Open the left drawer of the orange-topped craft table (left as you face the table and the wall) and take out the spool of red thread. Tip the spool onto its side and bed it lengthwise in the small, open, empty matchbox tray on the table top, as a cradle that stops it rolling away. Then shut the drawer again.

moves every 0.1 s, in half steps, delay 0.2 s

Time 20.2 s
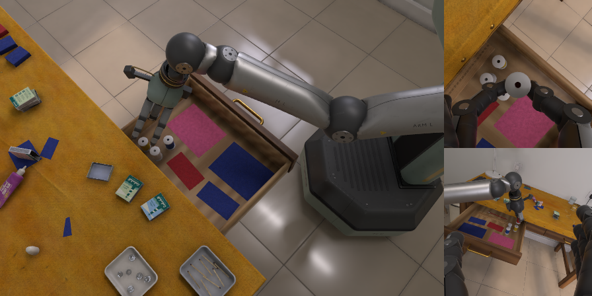C564 R536605437439519423423463552126t500425645i523574647m500574647r477574647e624647513 L453670360453588501525513596012t500516645i523412640m500486647r477412640e564649337

L493476477461552503500
L493476477461552503500
L494476479463552506500
L495474477463552506500
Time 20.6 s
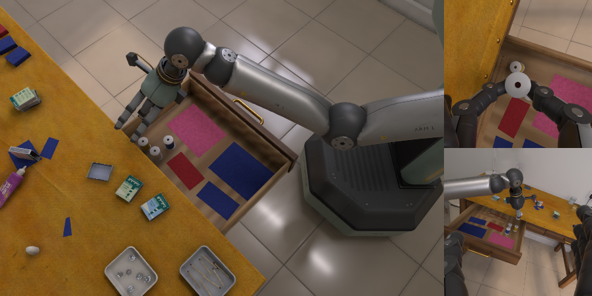C564 R536605437439519423423463552126t500425645i523574647m500574647r477574647e624647513 L451666356450586494557538572012t500516645i523412640m500486647r477412640e561647332

L495476477461552503500
L493476477461550503500e490486469
L491480475461550505500
L487482470463552506500
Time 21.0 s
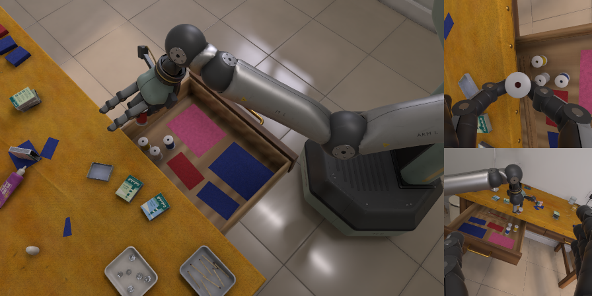C564 R536605437439519423423463552126t500425645i523574647m500574647r477574647e624647513 L450661352445583491575555536012t500516645i523412640m500486647r477412640e560646326

L483488470465552504500
L482494468463550506500
L477500461463550506500
L473504456463552506500
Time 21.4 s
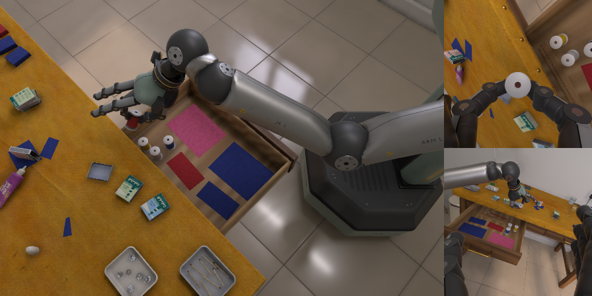C564 R536605437439519423423463552126t500425645i523574647m500574647r477574647e624647513 L446658345437577490577561483012t500516645i523412640m500486647r477412640e559644318

L471504456463552508500
L473504458463552508500
L473504458461552507500
L473504458463552508500
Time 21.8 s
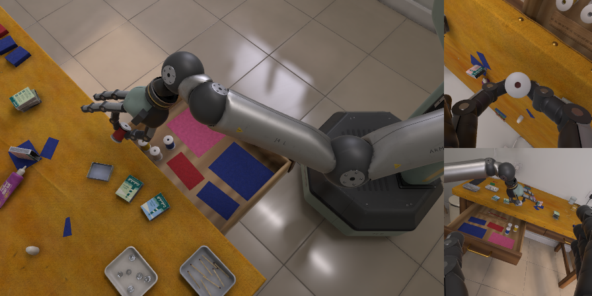C564 R536605437439519423423463552126t500425645i523574647m500574647r477574647e625647513 L440659338431572494562555443012t500516645i523412640m500486647r477412640e558640307

L471506456463554506500
L471504458463552506500t500496499m500508497r500501500
L473502458463552508500
L473504458463552508500
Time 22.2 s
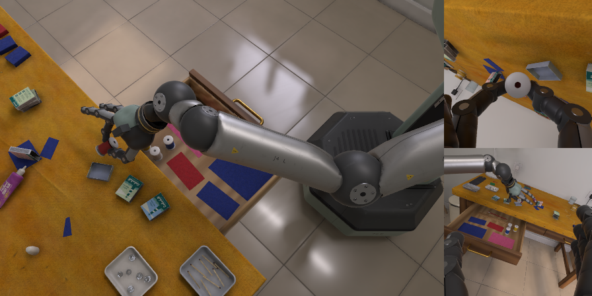C564 R536605437439519423423463552126t500425645i523574647m500574647r477574647e625647513 L432661328426568503525532409012t500516645i523412640m500486647r477413640e557632298

L476504463467546506500
L482502470473538505500
L488500480481524504500
L493498487488514503500
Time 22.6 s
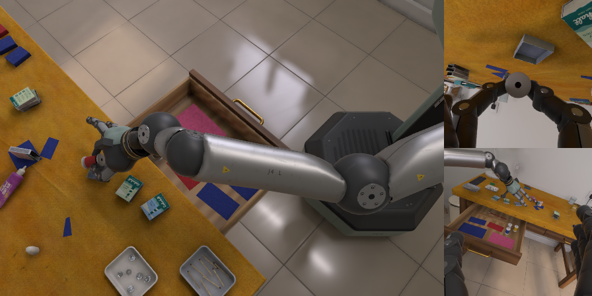C564 R536605437439519423423463552126t500425645i523574647m500574647r477574647e625647513 L427662320426566511494510401012t500516645i523412640m500487647r477413640e555624295

L499498494494508501500
hold
L502498498
hold
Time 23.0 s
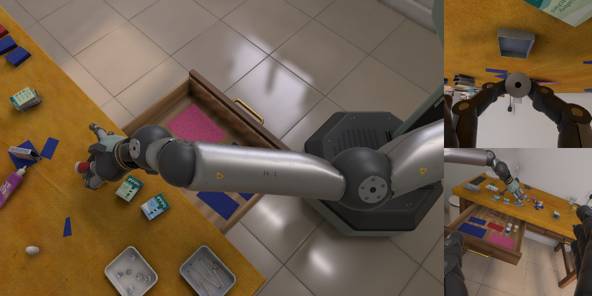C564 R536605437439519423423463552126t500425645i523574647m500574647r477574647e625647513 L426662318426566514484502401012t500516645i523412640m500487647r477413640e554621295

L502498500
L506504503502500500500
L510510503
L512518503504500500500
L511524505504502498500
